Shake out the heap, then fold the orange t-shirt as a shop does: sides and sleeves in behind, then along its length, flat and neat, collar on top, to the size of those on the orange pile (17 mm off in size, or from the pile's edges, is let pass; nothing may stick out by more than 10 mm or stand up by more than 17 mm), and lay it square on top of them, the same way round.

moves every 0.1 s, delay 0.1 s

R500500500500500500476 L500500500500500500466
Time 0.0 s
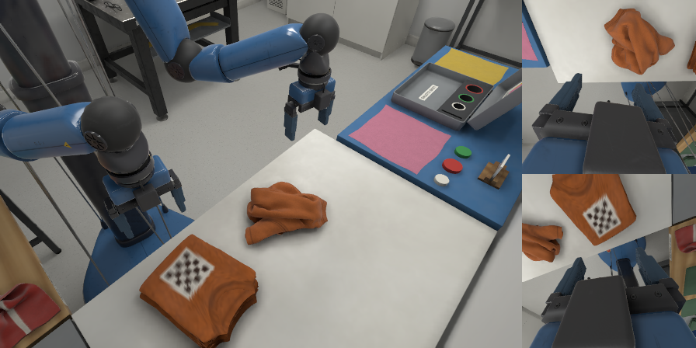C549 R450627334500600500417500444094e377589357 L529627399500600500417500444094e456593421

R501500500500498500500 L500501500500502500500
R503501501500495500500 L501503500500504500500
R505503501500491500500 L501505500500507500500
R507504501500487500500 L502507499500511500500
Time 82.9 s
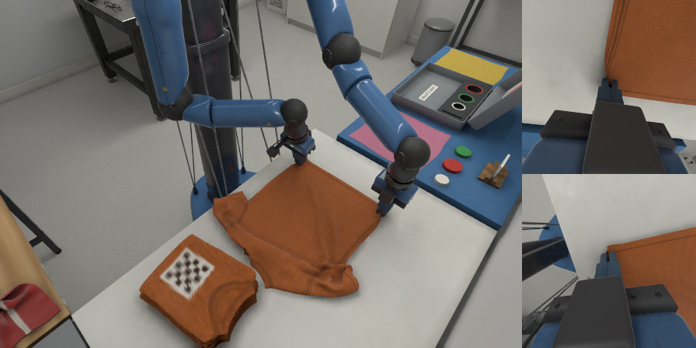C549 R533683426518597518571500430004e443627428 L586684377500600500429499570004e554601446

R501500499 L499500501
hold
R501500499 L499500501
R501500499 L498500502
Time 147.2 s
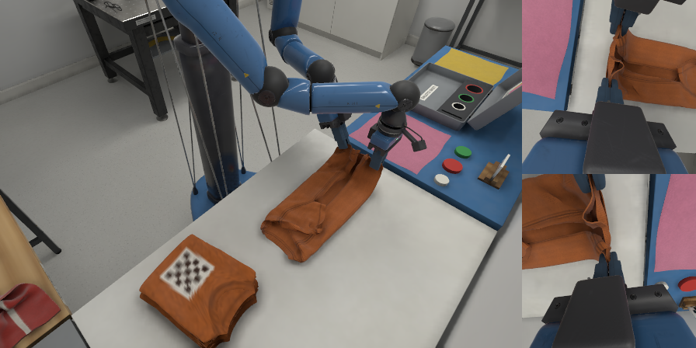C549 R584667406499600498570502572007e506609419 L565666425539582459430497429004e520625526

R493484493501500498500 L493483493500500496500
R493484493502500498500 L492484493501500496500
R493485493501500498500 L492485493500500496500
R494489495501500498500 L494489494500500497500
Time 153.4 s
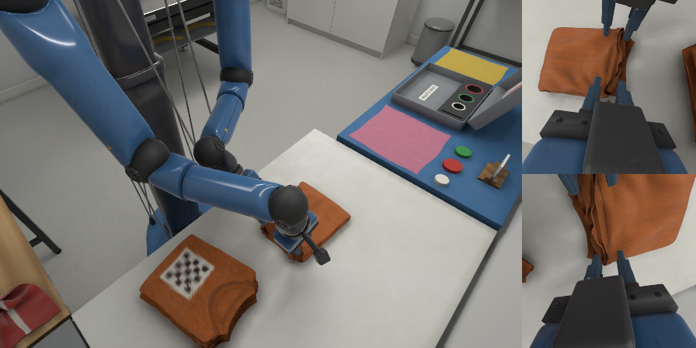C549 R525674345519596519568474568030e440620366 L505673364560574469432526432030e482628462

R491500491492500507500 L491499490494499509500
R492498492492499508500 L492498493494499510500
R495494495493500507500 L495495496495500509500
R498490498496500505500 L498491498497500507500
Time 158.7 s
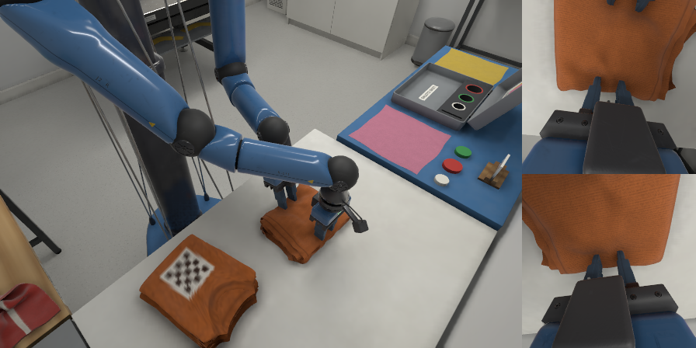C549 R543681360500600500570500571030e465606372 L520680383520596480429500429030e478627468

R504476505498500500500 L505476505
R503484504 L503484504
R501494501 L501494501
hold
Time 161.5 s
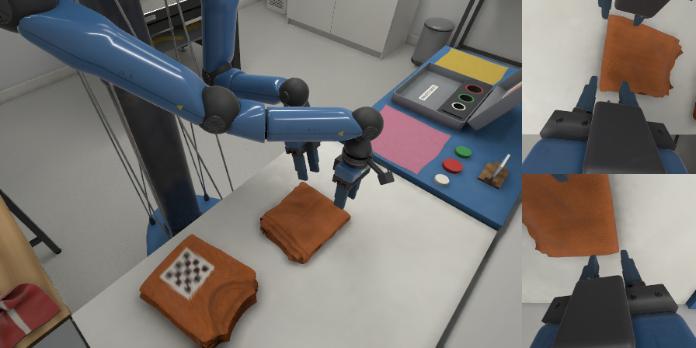C549 R556669374497599485570512571042e478600382 L535668396522590462430488430042e466633473

R500512500e499519500 L499512501e501518500
hold
L500500500
hold
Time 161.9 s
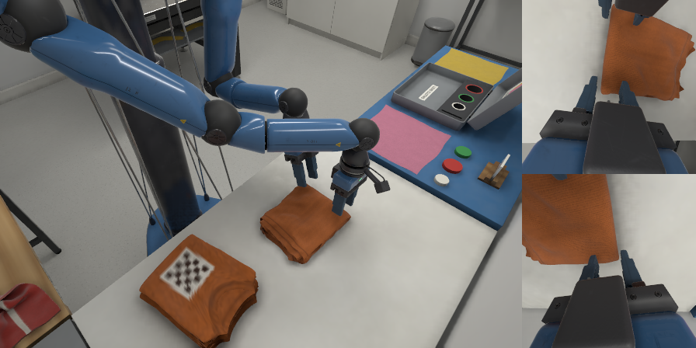C549 R556675374498599485570512571042e478608382 L534674396522590462430488430042e467640473

hold
hold
R500502500 L500503500
R500506500 L500506500
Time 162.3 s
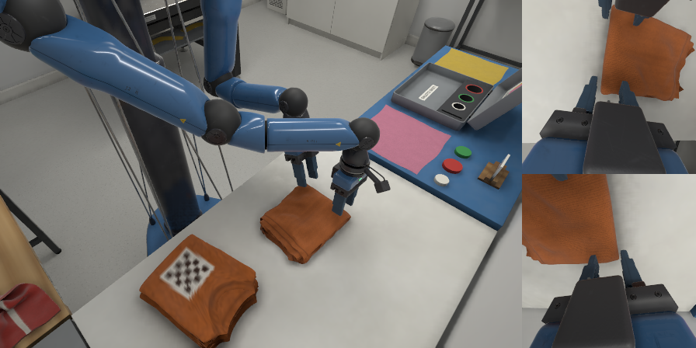C549 R556675374498599485570512571042e478607382 L535673396522590462430487430042e467639473

R500510500 L499510500
R500512500 L499513500
R500513500 L500513499
R501513500 L500513499
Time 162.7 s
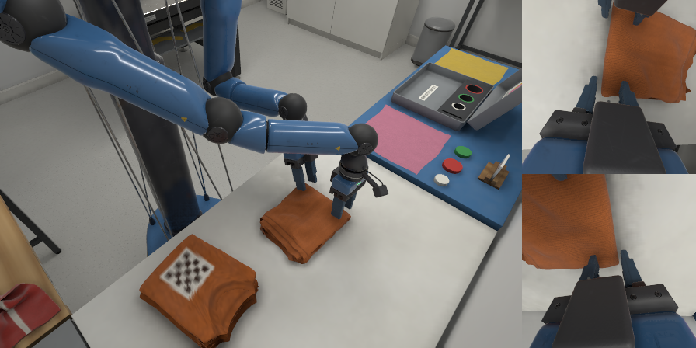C549 R556679374497599485570512571042e479606382 L534678396522590462430488430042e466639474

R501509500 L500510500
R500505500 L499506500501500500500
hold
R500501500 L500501500
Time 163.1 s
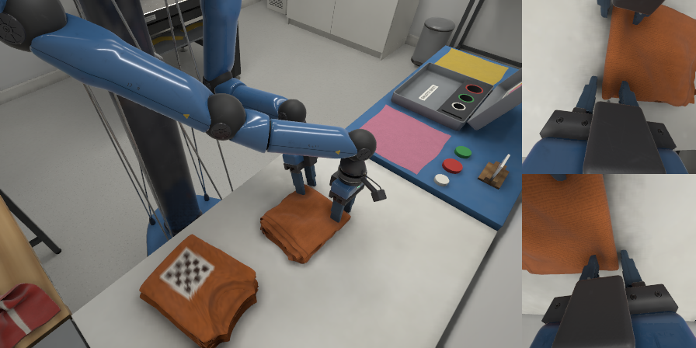C549 R556683374497599485570512571042e481604382 L534682396522590463430488430042e466639474

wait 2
R500501500500500500497 L500500500500500500497
L500501500
R500501500
L500501500500500499497
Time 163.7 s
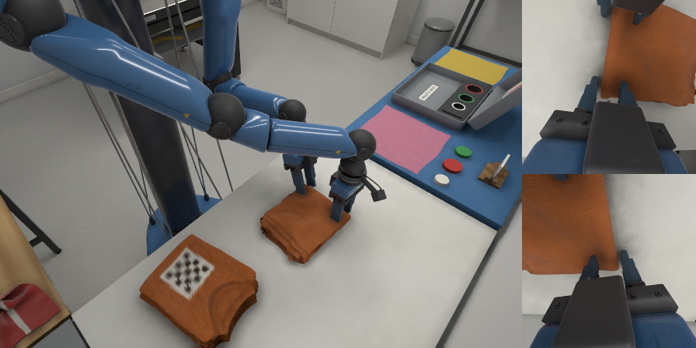C549 R556683374497599485570512571042e481603382 L534682396522590462430488430039e466639474

hold
R500501500500500499497 L500501500500500500497
hold
R500501500500500500497 L501501500501500500497
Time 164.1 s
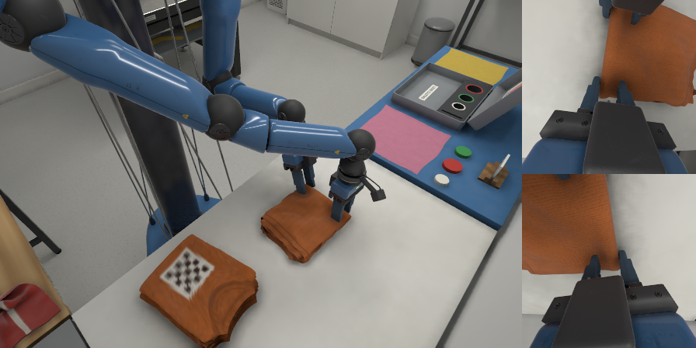C549 R556683374498599485570512571037e480604382 L534682396523590462430488430033e466639475

hold
R501502500500500500497 L500501501500500500497
hold
R500501501500500500497 L501501500501500500497
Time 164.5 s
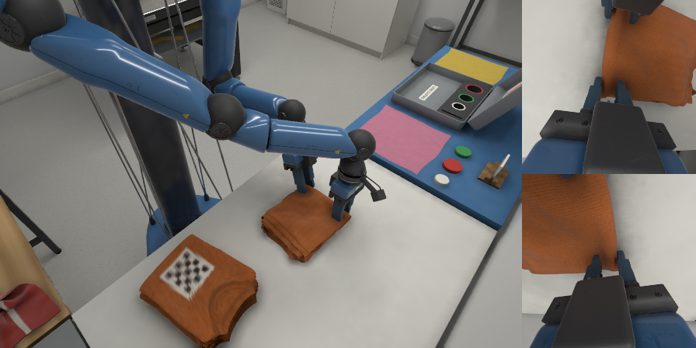C549 R556683374498599485570513571031e481604382 L534682396523590462430488430028e466639475

L501502500
R500502500501500500497 L500502500500500500497
hold
R500501500500500499497 L500501501501500500497
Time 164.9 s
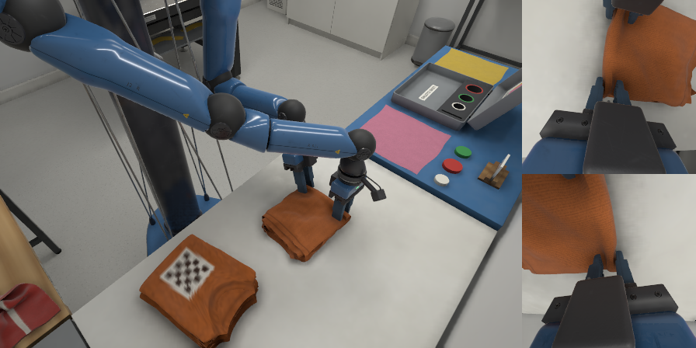C549 R556683374497599485570512571026e481603382 L534682396523590462430488430023e466639475

hold
R500502500500500500497 L501502500500500500497
hold
R500502500500500500497 L500501500500500500497
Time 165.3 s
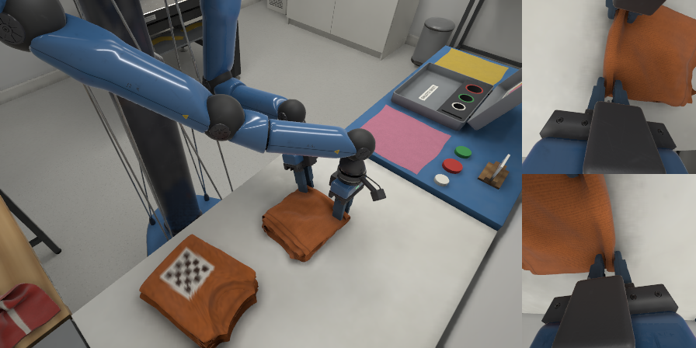C549 R556683374498599485570512571021e480604382 L534682396523590462430488429018e466639475

hold
R500502500501501500497 L500502499501500500497
hold
R500502499500500500497 L500501500500500500497
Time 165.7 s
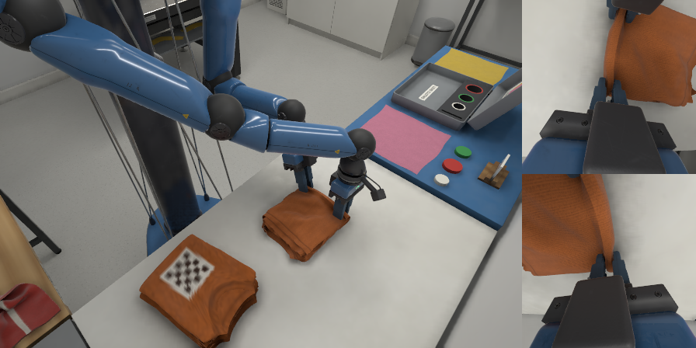C549 R556683374498599485570512570018e480604382 L534682396523590463430488429015e466639475

hold
R500502500
hold
R499502499 L500502499
L499502498
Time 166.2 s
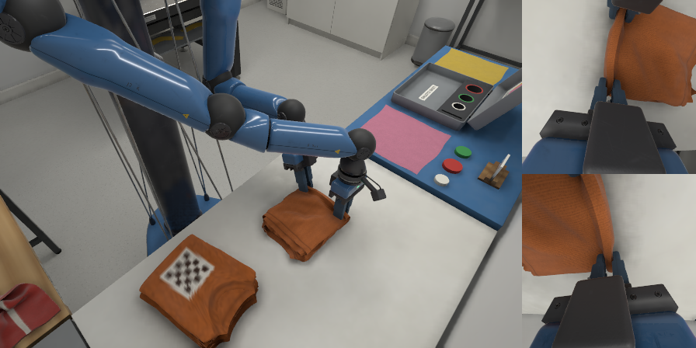C549 R556683374498599485570512570016e481604382 L534682396523590462430488429013e466639475

R499503498500500500497
R498503498 L499502498
R498502498 L499502498500500500497
R498503497 L498502498
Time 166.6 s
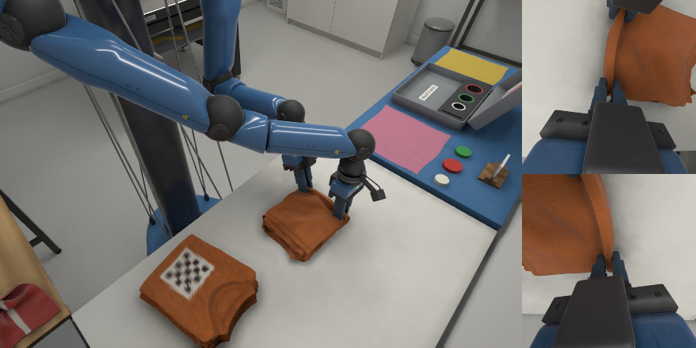C549 R556683374498599485570512570016e480605382 L534682396523590462430488429013e466639475

R498503497 L498502498
R497503498
R497503498 L499502498
L498502498
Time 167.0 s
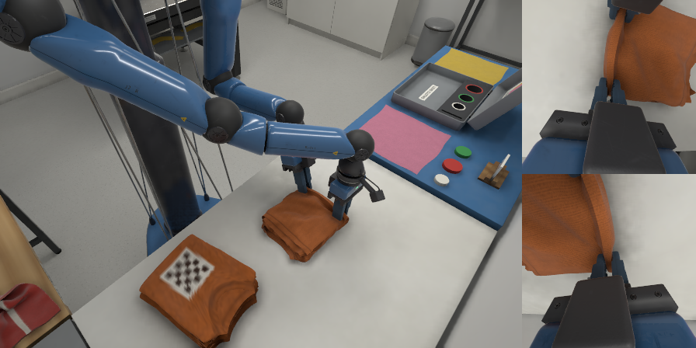C549 R555683373498599485570512570015e479606382 L533682395523590462430488429012e466639475

R498503498
R498503497 L499502498
R497503497 L498502498
L498503498
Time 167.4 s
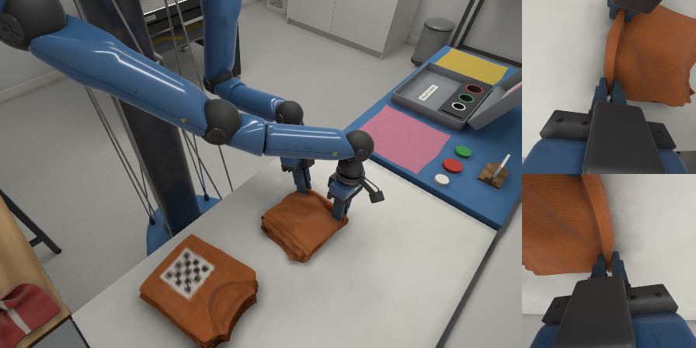C549 R555683373498599485570512570015e478607381 L533682394523590462430488429012e466639475

R498503498
R498503498 L499502498
R497504497 L498502498
L498503498
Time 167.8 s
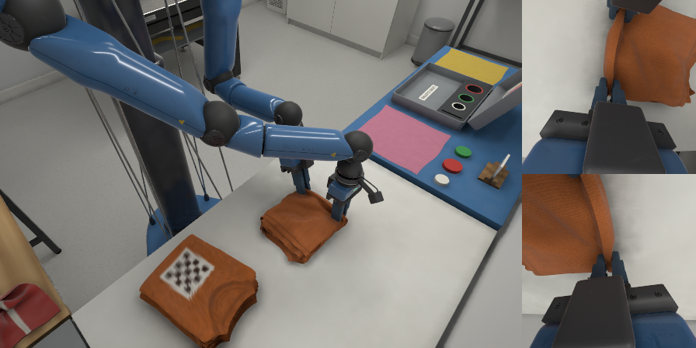C549 R554683372498599485570512570015e478608381 L532682394523590462430488429012e467639476

R497503497
L499503498
R498504498
L499503499
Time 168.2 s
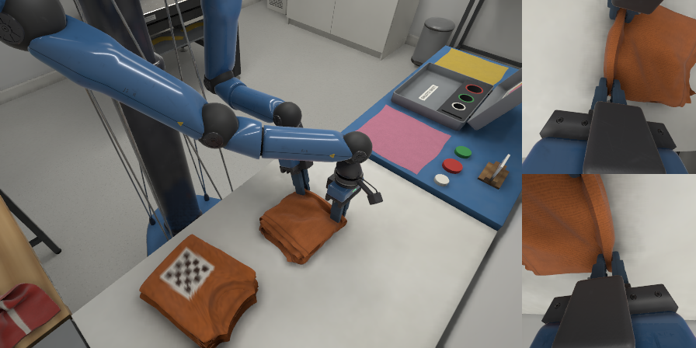C549 R554683372498599485570512570015e477609381 L532682393523590462430488429012e467639476

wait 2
R499502499500500500493 L500502500501500501494
R499501499500500500493 L500501500501500501494
R499502499500500500493 L500501499500501500494
hold
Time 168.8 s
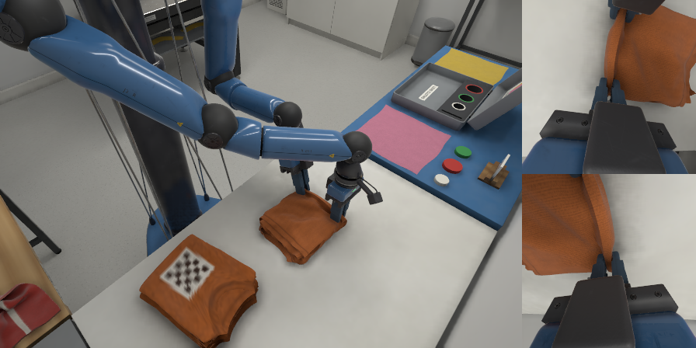C549 R554682372498599485570512570014e476609381 L532682393523590463430488429007e467639475

R500503499500500500495
R500502499500500500495 L500501500
R500498499501500500495 L500496499501500500500
R499493499501500499500 L499491499502500499500
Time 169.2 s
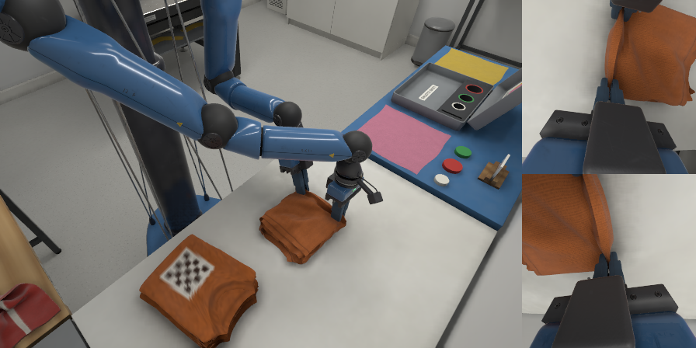C549 R554682372498599485570512570007e476609381 L532682393523590462430488430007e467639476

R498485497502500498500 L498484497502500498500
R497479496502500498500 L497479497502500498500
R495478495503500497500 L495477495503500496500
R493479495505500495500 L494478494505500495500
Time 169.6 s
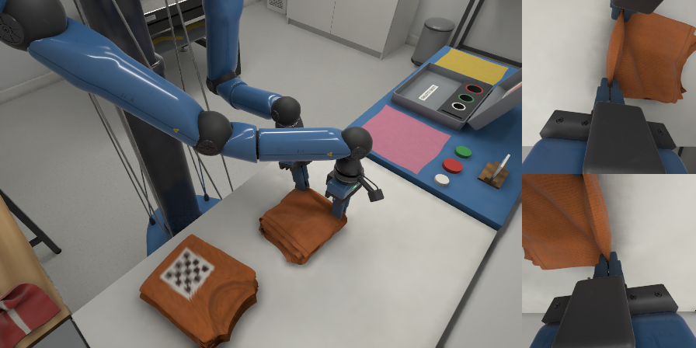C549 R553676371501599488570508571007e473613380 L531675392525590465430492430007e469640475

R493479493505500495500 L493479493505500496500
R493481493504500496500 L492481493504500496500
R495486495503500498500 L494486494503500497500
R496492496502500499500 L497492496502500499500
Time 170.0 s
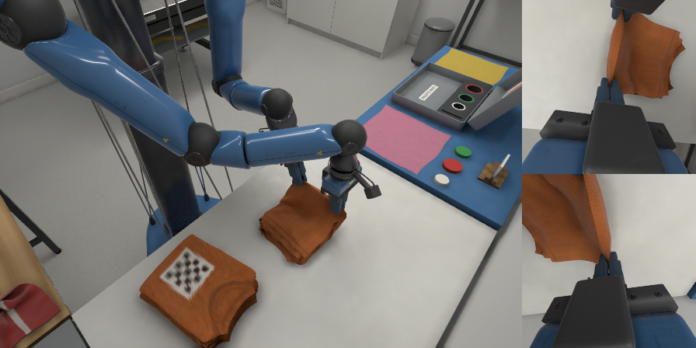C549 R550668368507600494570499571007e466619377 L528667390530590470429500429007e474641473

R499495498 L499496498
hold
hold
hold
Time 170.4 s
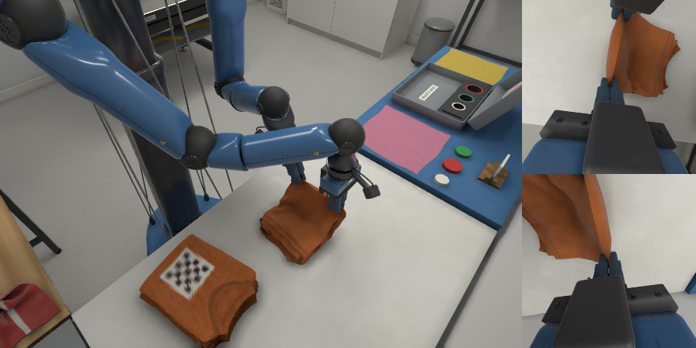C549 R549664367509600496570496571007e465620376 L527664388532591472430503429006e476641471

hold
R499498500 L500497501
R499491500e499492500 L500491501e500491501
R500483500e500482500 L499483500e500482501
R500477500e500478500 L499478500e501478500
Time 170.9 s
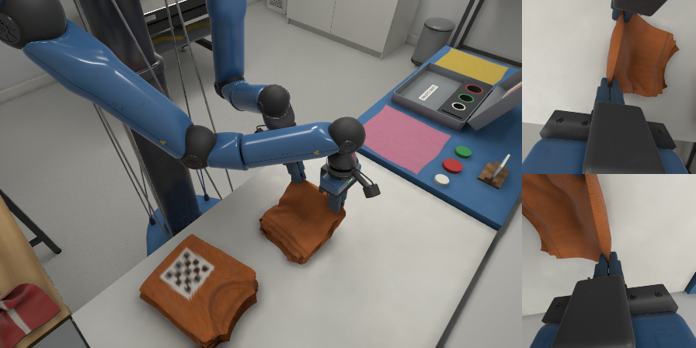C549 R549664367509600496570497571007e465619376 L527663389532591472430503429006e476640471

R499477500e500479500 L500477500e501479499
R500479500e500479500 L500479500e500479500
R500486500e500483500 L500486500e499482502
hold
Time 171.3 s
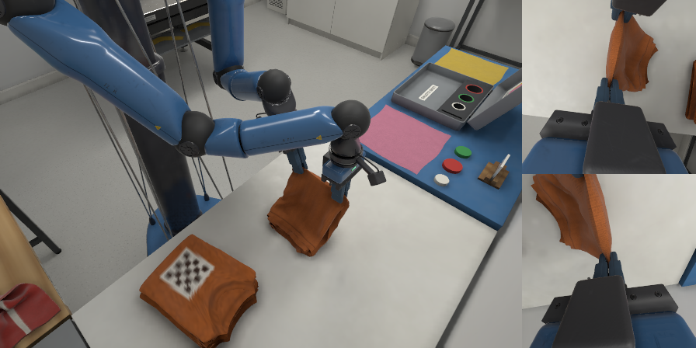C549 R549653367509600496570497571007e466609376 L527652388532591472430503429006e476630471

hold
L500500500500500499500
hold
hold
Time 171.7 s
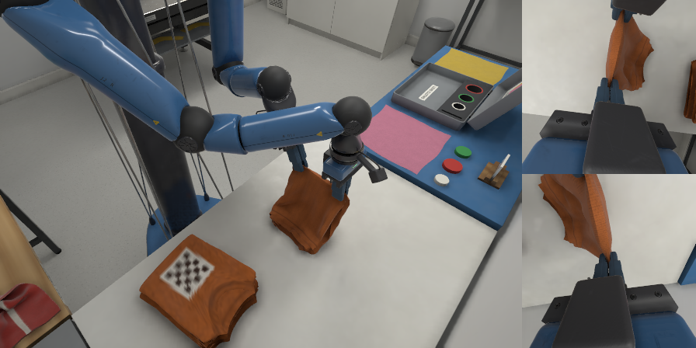C549 R549652367509600496570497571007e465607376 L527651388532591472430503429006e476628471

hold
hold
R498495498502501498500 L497494498502500498500
R495489496504501496500 L493488495504501496500
R491483491505501494500 L491483492506502495500
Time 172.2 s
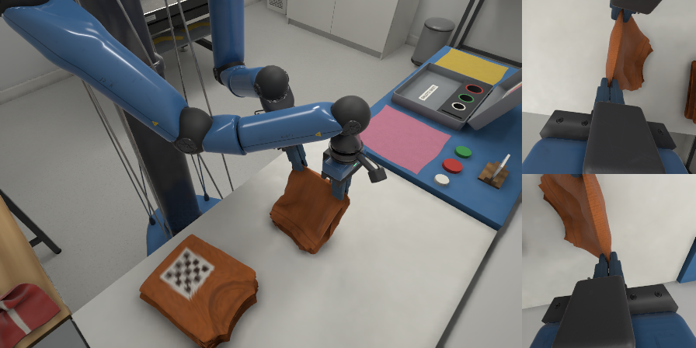C549 R548650366511599498571494570007e465608376 L526649388535590474430507429006e476628471

R489479487506502493500 L491480489507502494500
R489478486507503493500 L491478488507503493500
R490479485507505493500 L493478488506505493500
R490479484506507494500 L495478488505507493500
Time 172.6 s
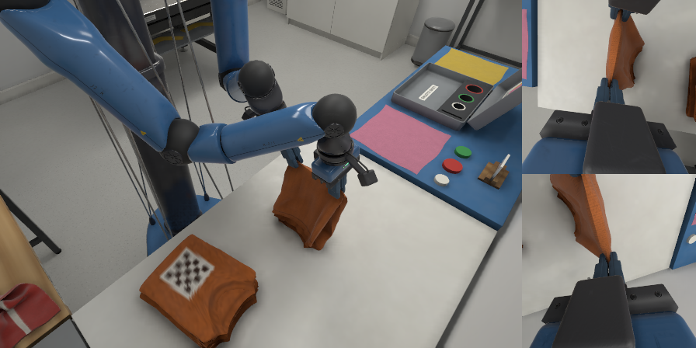C549 R544641361521597507572480566007e459612372 L522640383542589481428520434006e481629462

R491478482505508494500 L497478488505508494500
R492479481504509494500 L499479487505509494500
R492481480504509494500 L500481485505509494500
R492485479504510494500 L501485485504509494500
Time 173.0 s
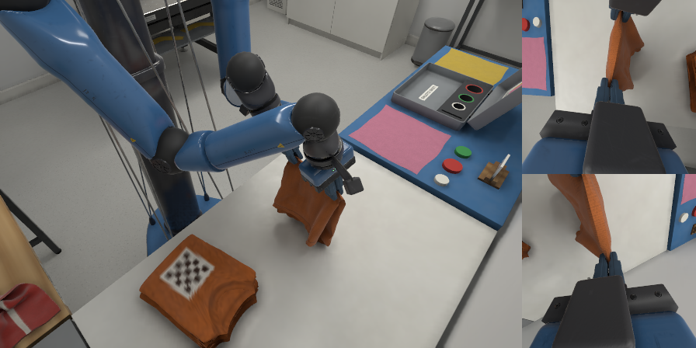C549 R540632353532594510577468555007e454614367 L521631377548586482423532445006e483629452

R493488478504510495500 L502488485503510494500
R494491480503511496500 L503491485502511495500
R495492481502512496500 L505493486502512496500
R495494480501512496500 L506494486502512496500
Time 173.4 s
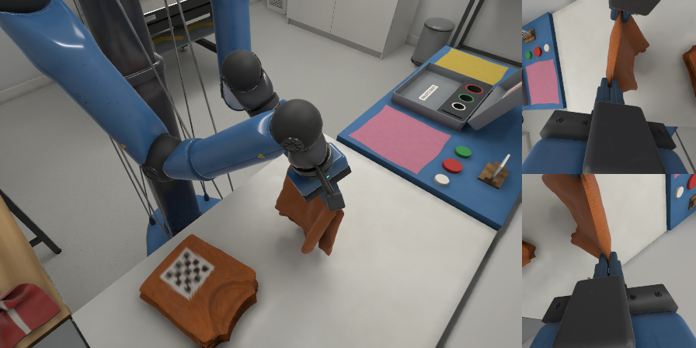C549 R537627343540591509582460540007e451615364 L523626370552582478418541460006e484628445

R495494479501511496500 L506494484501511496500
R495495478501511496500 L507494482501511496500
R495495477501512495500 L508495481501512495500
R495496477502512495500 L508496480501512495500
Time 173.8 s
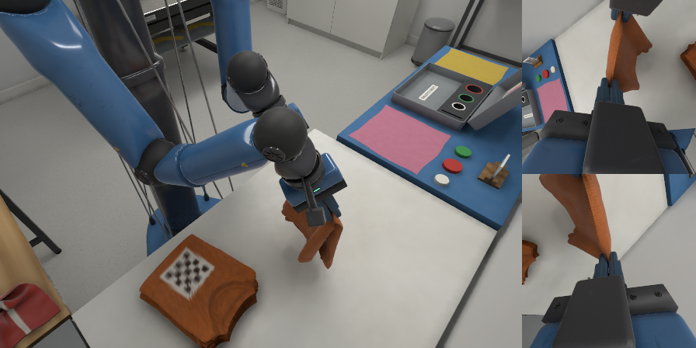C549 R535624334547588503585454524007e448617361 L526624363552580470415547476006e485628442

R495497476501512496500 L508497480501512496500
R495498477500512497500 L507498480501512497500
R494499478500512497500 L507499480500512497490
R493500477500513498500 L507499478500512498500
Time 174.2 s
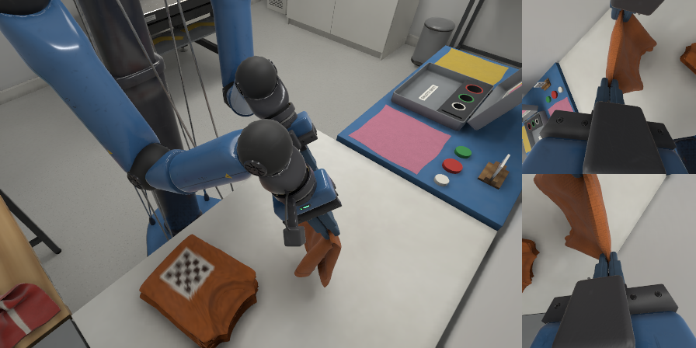C549 R533623324552585495585448508007e445618359 L529623354551577462415552492006e486627438

R494499476500513499500 L507499477500512499500
R494499475500512499500 L507499475499513499500
R494499475500513498500 L507499474499513498500
R494500476500513498500 L507499475500512498500
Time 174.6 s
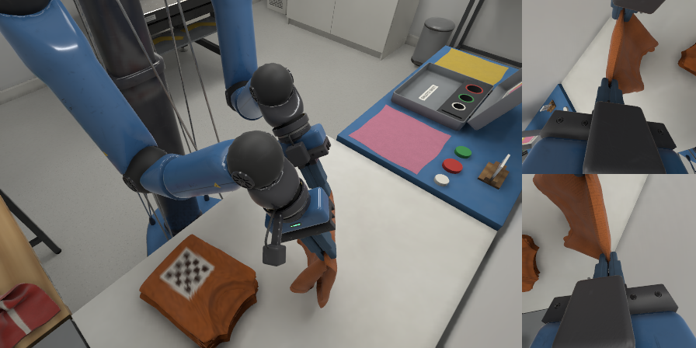C549 R530623313552584486584446492007e443618358 L533623343544576453416554508005e489625434

R494500477500512499500 L507499475500512498500
R495499477499512499500 L507499475499512499500
R496499477499512499500 L508499474499512499500
R496500476500512499500 L508500473500512499500
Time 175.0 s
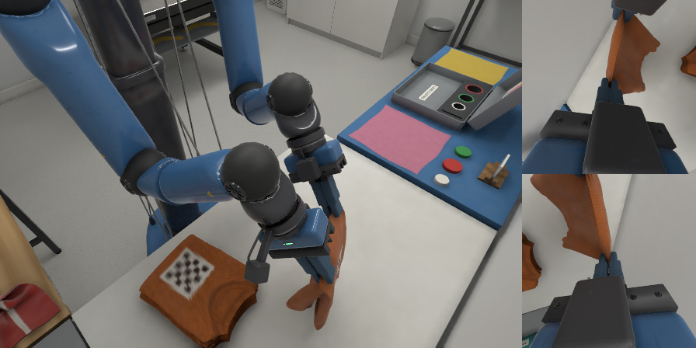C549 R528623303551583477580445478007e443617356 L535623333538575446420556521005e492623427

R497500475500511499500 L508500472500511500500
R498499475500510500500 L508500472500510500500
R498500475500510500500 L508500472500510500500
R499500476500510500500 L509500472500510500500
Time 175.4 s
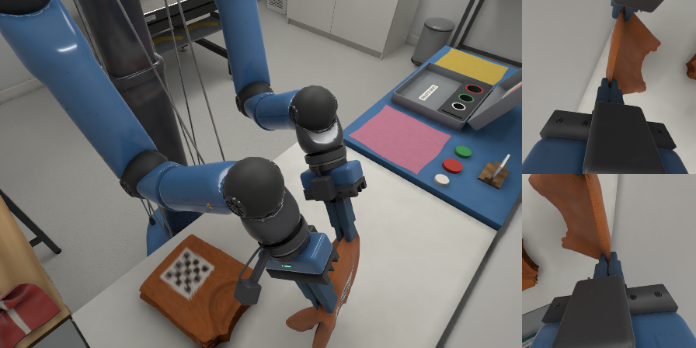C549 R527623291546583468575444464007e444616352 L540623319527575440425556536005e497619420

R500500478499510500500 L508500473500510500500
R500500484499508500500 L506499480500508500500
R500500490500505500500 L504499488499505500500
R499499496 L501499495
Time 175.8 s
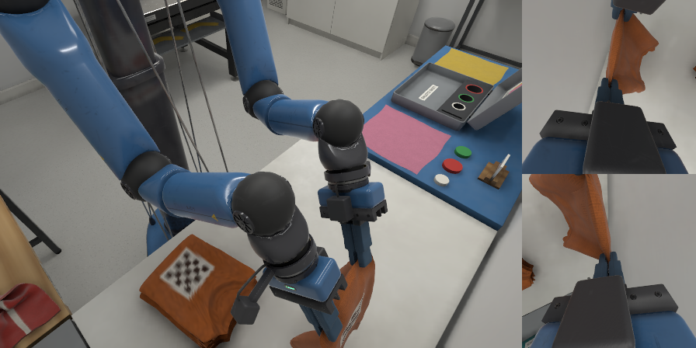C549 R527624282542583462570444455007e447613349 L543623308519575437431556545005e502614412

R499498499500501500500
hold
hold
hold
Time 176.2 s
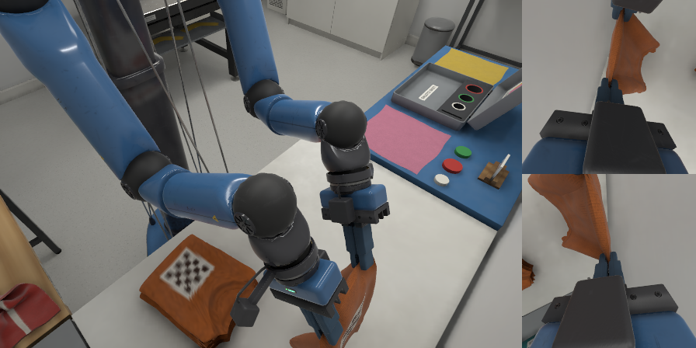C549 R527623282541583462569444454007e447612348 L543623308519575436431556546005e503613411

L500500500
hold
hold
hold
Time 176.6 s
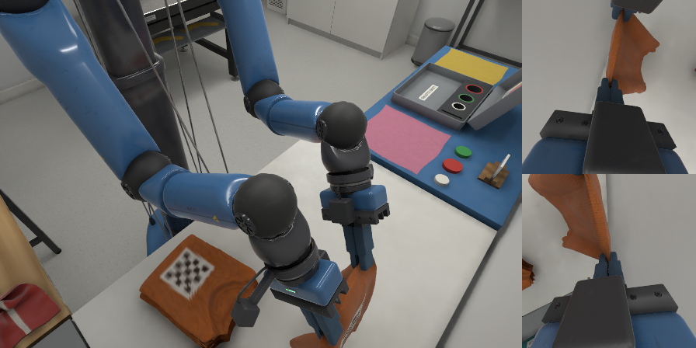C549 R527623282541583462569444454007e447612348 L543623308519575436431556546005e503613411

hold
hold
hold
hold
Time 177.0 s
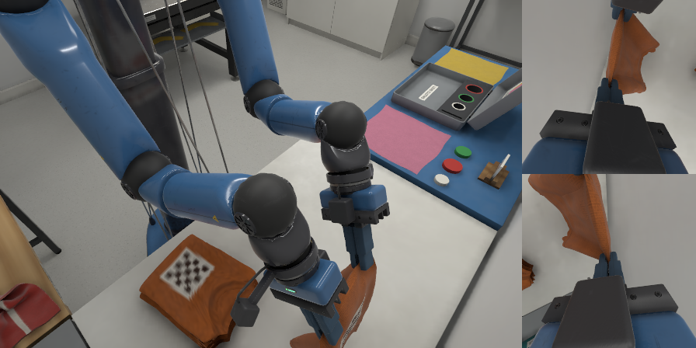C549 R527623282541583462569444454007e447612348 L543623308519575436431556546005e503613411

hold
hold
hold
hold
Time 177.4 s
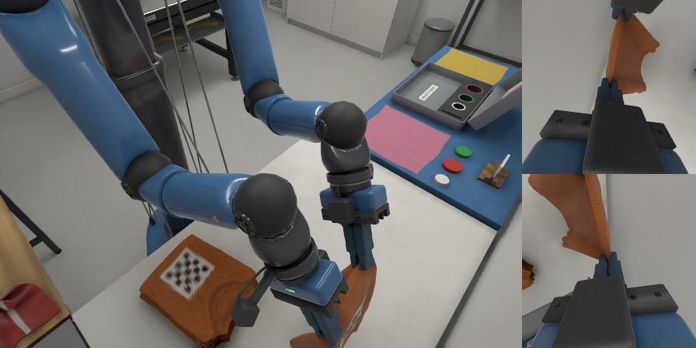C549 R527623282541583462569444454007e447612348 L543623308519575436431556546005e503613411

hold
hold
hold
hold
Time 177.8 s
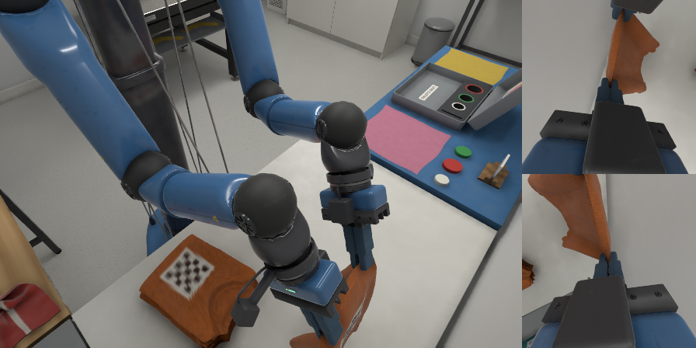C549 R527623282541583462569444454007e447612348 L543623308519575436431556546005e503613411

hold
hold
hold
hold
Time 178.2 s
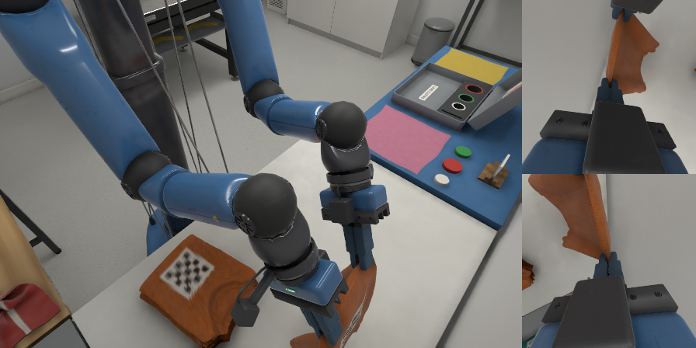C549 R527623282541583462569444454007e447612348 L543623308519575436431556546005e503613411

hold
hold
hold
hold
hold
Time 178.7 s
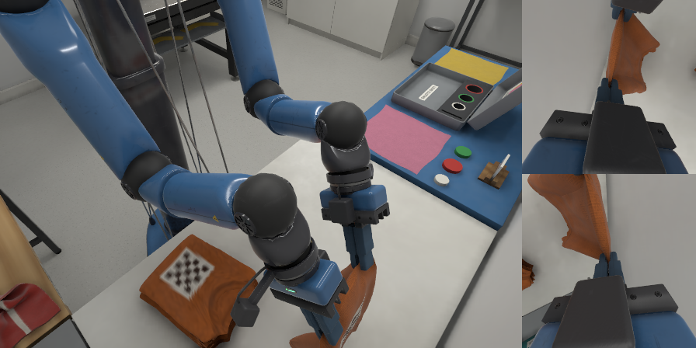C549 R527623282541583462569444454007e447612348 L543623308519575436431556546005e503613411

hold
hold
hold
hold
hold
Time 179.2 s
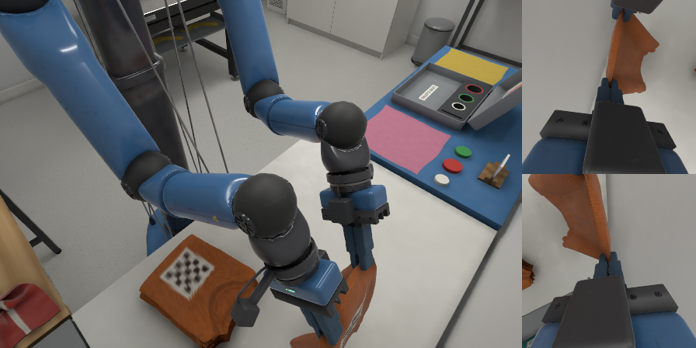C549 R527623282541583462569444454007e447612348 L543623308519575436431556546005e503613411

hold
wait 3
B495496500
B488488500
B480479500
